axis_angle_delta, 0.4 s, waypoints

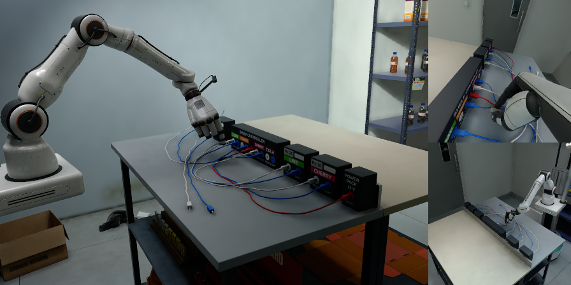R 724 -135 82, 36 -12 -93, -40 -92 -4, 0, tips 21 50 177, 24 79 178, 9 64 89, -14 61 80, -31 59 72. Base. Camera -145 -1286 492, 56 78 -28, 80 -60 -4

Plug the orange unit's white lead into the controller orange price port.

position: 4.1 0.9 -2.7; rotation: 0.03 -0.04 1.00 8.5; gripper: 0.0; thumb: 0.2 1.4 -0.4; index: 0.2 -1.2 -0.4; middle: 0.0 0.0 0.0; ring: 0.0 0.0 0.0; little: 0.1 0.0 0.0
base: 0.0 0.0 0.0
